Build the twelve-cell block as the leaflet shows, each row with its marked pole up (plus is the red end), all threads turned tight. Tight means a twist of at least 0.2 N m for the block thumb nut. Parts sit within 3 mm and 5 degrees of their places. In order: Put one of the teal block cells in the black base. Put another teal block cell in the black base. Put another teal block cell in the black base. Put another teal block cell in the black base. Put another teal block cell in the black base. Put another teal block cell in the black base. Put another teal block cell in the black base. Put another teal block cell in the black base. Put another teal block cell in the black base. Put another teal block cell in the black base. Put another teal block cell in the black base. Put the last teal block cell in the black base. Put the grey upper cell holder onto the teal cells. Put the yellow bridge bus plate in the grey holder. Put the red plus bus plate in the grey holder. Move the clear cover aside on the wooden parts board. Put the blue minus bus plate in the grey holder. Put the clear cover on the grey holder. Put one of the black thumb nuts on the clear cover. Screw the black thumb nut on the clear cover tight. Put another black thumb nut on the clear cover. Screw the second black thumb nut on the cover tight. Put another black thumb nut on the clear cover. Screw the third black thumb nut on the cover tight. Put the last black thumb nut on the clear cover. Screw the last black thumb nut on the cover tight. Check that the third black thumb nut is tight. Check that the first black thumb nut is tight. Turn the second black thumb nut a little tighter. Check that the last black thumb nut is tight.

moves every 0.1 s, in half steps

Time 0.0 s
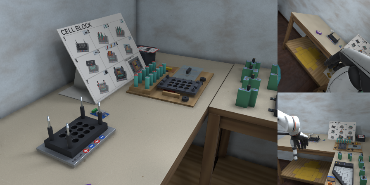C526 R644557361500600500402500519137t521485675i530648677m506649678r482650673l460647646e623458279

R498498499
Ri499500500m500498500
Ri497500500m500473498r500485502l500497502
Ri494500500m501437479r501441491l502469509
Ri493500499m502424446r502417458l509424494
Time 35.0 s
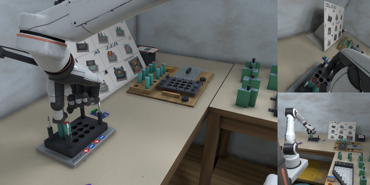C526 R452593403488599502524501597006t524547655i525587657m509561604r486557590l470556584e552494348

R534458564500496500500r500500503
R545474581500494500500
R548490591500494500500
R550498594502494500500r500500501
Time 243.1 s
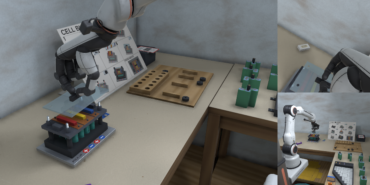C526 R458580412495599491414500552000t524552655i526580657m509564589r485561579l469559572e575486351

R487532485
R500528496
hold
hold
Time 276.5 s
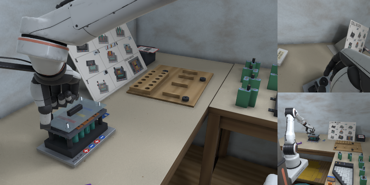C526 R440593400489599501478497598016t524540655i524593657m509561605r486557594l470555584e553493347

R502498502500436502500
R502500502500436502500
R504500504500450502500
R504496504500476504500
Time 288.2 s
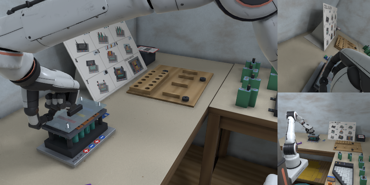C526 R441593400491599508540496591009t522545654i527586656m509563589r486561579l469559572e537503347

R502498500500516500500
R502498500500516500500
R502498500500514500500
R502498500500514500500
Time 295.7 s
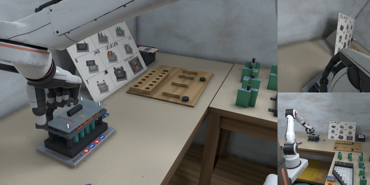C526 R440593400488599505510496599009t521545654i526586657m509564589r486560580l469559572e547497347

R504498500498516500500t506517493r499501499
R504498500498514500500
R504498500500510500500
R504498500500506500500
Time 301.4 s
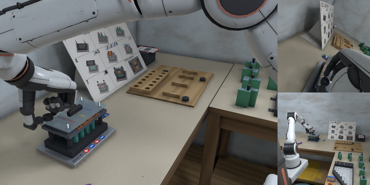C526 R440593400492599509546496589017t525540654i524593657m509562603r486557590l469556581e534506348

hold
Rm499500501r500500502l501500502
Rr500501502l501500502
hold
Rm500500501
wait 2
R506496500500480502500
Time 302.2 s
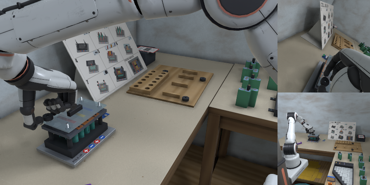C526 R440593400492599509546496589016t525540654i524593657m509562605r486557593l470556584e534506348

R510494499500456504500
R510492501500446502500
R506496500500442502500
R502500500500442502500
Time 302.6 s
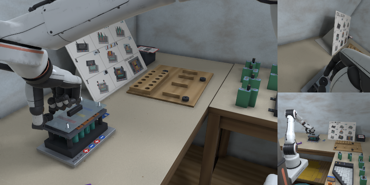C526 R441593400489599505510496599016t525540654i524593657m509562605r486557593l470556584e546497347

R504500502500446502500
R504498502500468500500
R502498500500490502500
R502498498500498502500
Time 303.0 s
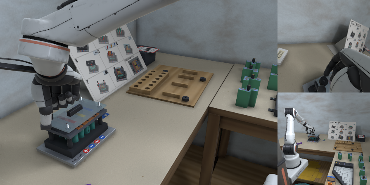C526 R440593400488599502484496599016t525540654i524593657m509562605r486557593l470556584e553493347

hold
hold
Rt500502501i500497500
R504496500t500505500i501495500
Ri501495500
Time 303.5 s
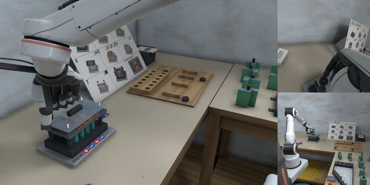C526 R441593400488599502484496599015t525541655i524592657m509562605r486557593l470556584e553493347

Ri501495500
R502498500500506500500t500498500i500499500
R502498500500512500500t500504498i500494497m500500498r500501498l500500498
R502498498500514500500t501512495i502488494m500499495r500500496l500500496
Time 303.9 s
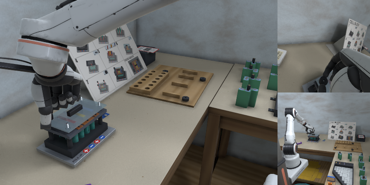C526 R441593400488599502488497599011t524543654i525588657m509562605r486557593l470556584e552493347

R502498498500514500500t502517493i503484492r500500496l501500496
R504498498500514500500m500500495r500500496l501501496
R502496500500514500500t502516493i503483492m500500495r499500496l501501496
R502496500500514500500t502516494r499500496
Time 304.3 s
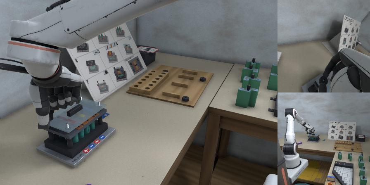C526 R441593400488599503499497600007t524545654i526587656m509561598r486557587l470557579e550495347

R504496500500514500500m500500496r500501496l500501497
R504496500500514500500m500500496r500501496l500501497
R502498498500516500500m500500496r500501496l500501497
R502498498500516500500t504516493m500501496r499501497l500501497
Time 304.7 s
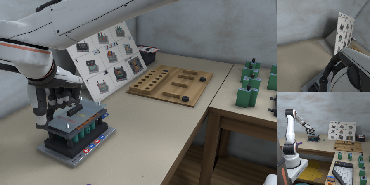C526 R441593400489599505509496600007t523546654i526586656m509561593r486558583l469558575e546497347

R504498498500514500500
R504498500500514500500m500502498r500502499l500501499
R504498500500514500500
R504498498500512500500m500501499r500502499
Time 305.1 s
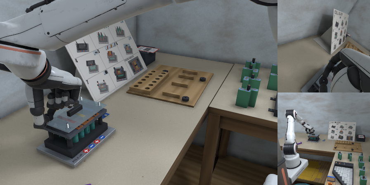C526 R441593400489599506521497598008t521546654i526586656m509563590r486559580l469559573e543499347

R504498498500508500500
R502498500500498500500
hold
hold
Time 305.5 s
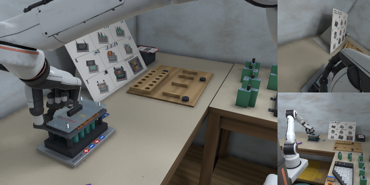C526 R441593400490599506521497598008t521546654i526586656m509564589r486560580l469559573e543499347

Rt507516493r499501499
R504498500
Rt506513495i501487494
Rt502505498i500495498r501500500
Rt499500500i501500500
Rt500499500i501501500
Rt500498500i500502500
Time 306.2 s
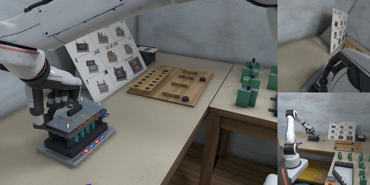C526 R441593400489599506521497598011t521544654i527588657m509564589r487561580l469559572e543499347

Ri499502500
Rt500496500i499503499
Ri499503499
Rt501499500i500503500m500499502r499499502l500499502
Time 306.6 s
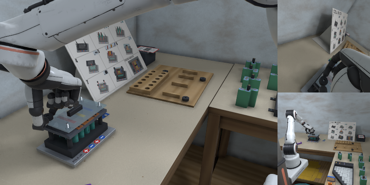C526 R441593400490599506522497598016t521541654i526591656m509564589r487561580l469559572e543499347

Rt502500500i499502500m500499508l500500504
Rt502500500m500497510r500497508l500499505
Rt502500500i499500500m500499510r500498506l501497508
Rm500500508
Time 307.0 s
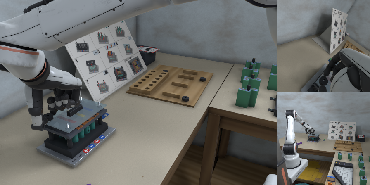C526 R441593400489599506522497598016t523540654i525593656m509561601r486558587l469557580e543499347

Rt501500501r500500503l501499503
Rr500500503l501500502
Rm500500501r500500503l501500502
R502496500m500500501r500500503
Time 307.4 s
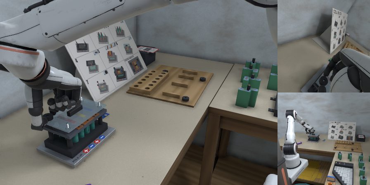C526 R441593400489599506522497598016t524540655i525593656m509561604r486558590l470556583e543499347

R504482502r500500503l500499501
R508468505
R527464522500498500500
R547472541500494500500
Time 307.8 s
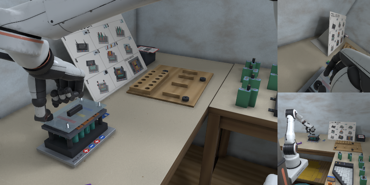C526 R444587403490599506520496598016t524540655i525593656m509561605r486558593l469555584e546497347

R568486561498490502500
R579496570498490502500
R585502574500490500500
R587504576500488500500
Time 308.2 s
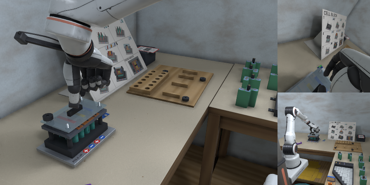C526 R461587418488599504512498599016t524540655i525593656m509561605r486558593l469555584e560490350

R585506574500490500500
R587506574502490500500
R585506574502488498500
R585506574500490500500
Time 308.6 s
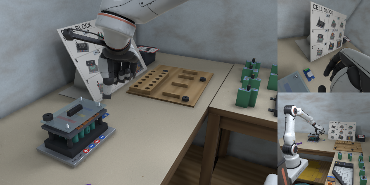C526 R479589434488599502502498600016t524540655i525593656m509561605r486558593l469555584e572486351

R585506576500490500500
R583506574502490500500
R583506574502490500500
R585506574502490498500
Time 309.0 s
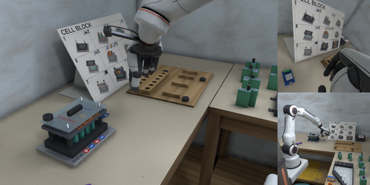C526 R497591451488599500494499600016t524540655i525593656m509561605r486558593l469555584e579485352

R583506574502490498500
R583506574502490500500
R583506574500490500500
R585506576500488500500
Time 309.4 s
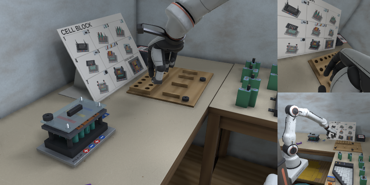C526 R515593467488599498485500599016t524540655i525593656m509561605r486558593l469555584e582485356

R583508574502488500500
R583506574502490498500
R583506574502490498500
R583506572502488500500
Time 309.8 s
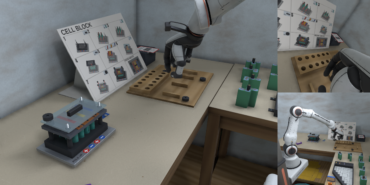C526 R533594484488599497476500597016t524540655i525593656m509561605r486558593l469555584e584487364

R585508572500488500500
R583506572500490500500
R583506574502490498500
R581506572502488498500
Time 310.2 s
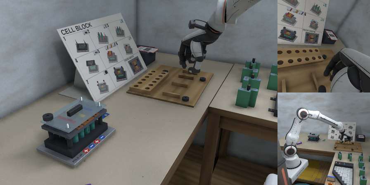C526 R552596500489599496468500595016t524540655i525593656m509561605r486558593l469555584e588492377

R581512572502488500500
R579518572502490500500
R572532563502492500500
R561548552502492500500
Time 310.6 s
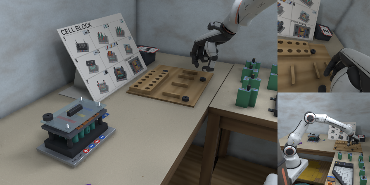C526 R568602515489599494460501592016t524540655i525593656m509561605r486558593l469555584e593500392

R536554531
R515548513
R502526500
hold
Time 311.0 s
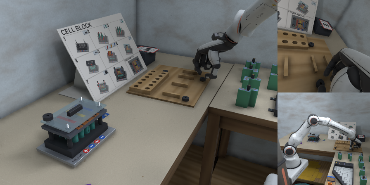C526 R572611518489599495459500591016t524540655i525593656m509561605r486558593l469555584e595506398

hold
hold
hold
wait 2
R496498496
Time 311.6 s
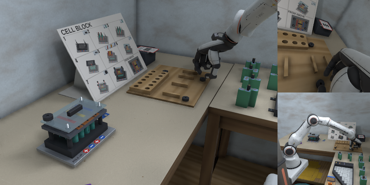C526 R571611518489599495459500591016t524540655i525593656m509561605r486558593l469555584e595506398

hold
hold
hold
R502506496
R502516496500498500500
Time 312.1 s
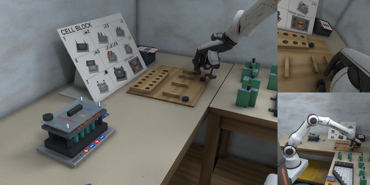C526 R571611518489599495459500591016t524540655i525593656m509561605r486558593l469555584e595506398

R500520496
R500516496
R500508496
hold
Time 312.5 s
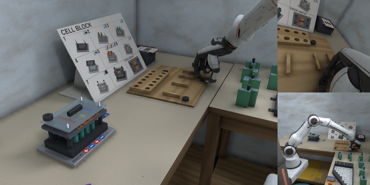C526 R571615517489599495458500591016t524540655i525593656m509561605r486558593l469555584e595507399

hold
hold
R500502498
R500504498
R500506498
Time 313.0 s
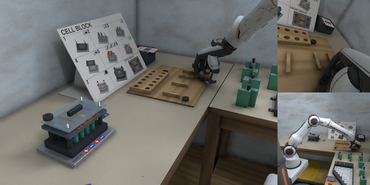C526 R571616517489599495458500591016t524540655i525593656m509561605r486558593l469555584e595507399

R500506498
R500498498
hold
Rt501500500
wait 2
Rt500499500
Rt499500500
Rt500505500i500495500
Rt500505500
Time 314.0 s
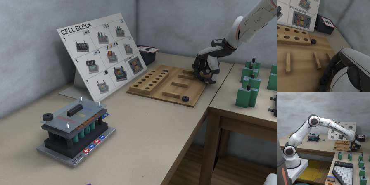C526 R571616517489599495458500591014t524542655i524592656m509561605r486558593l469555584e595507400

Ri500495500
Rt500498500i500499500
Rt500501498i501496498m500500498r500500499l501501499
Rt500506497i501493497m500500495r500500496l501501496
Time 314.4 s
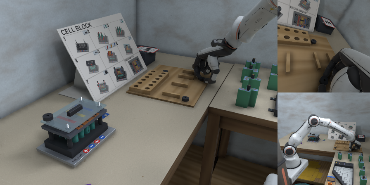C526 R571616517489599495458500591011t524543654i525589656m509561605r486558593l470555584e595507400

Rt501509497i501492496
Rm500500495r500500496l501501496
Rt501509497i501491497m500500496r500500496l501501497
Rm500500496r500501496l501501497
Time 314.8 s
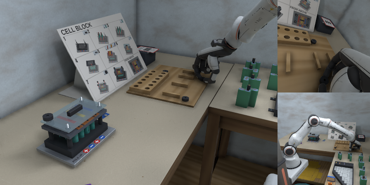C526 R571616517489599495458500591009t524545654i525588656m509561598r486558588l470557579e595507400

Rm500500496r500501496l500501497
Rm500500496r499501496l500501497
Rm500500496r499501496l500501497
R500486496m500501496r499501496l500501497
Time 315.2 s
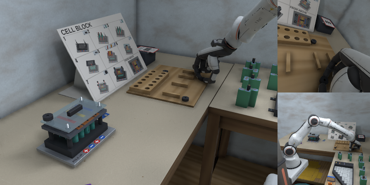C526 R571616517489599495458500591008t525545654i525588656m509562593r486559583l470558575e595507400

R498470496
R487454489500496500500m500502498r500502498l500501498
R470448476500490500500
R447448458500484500500
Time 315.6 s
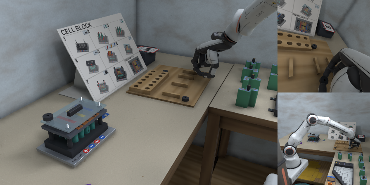C526 R569609516489599495456500590009t525545654i525588656m509563590r486560580l469559572e594504396

R430452445500480500500
R422456439498478500500
R420460436498476500500
R420464436498476500500
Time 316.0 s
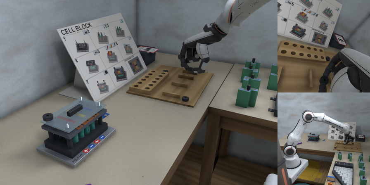C526 R552599502491599494442500581010t525545654i525588656m509564589r486561580l469560572e590497387

R418464436498474500500
R416464436498474500500
R418464436498476502500
R418464436498476502500
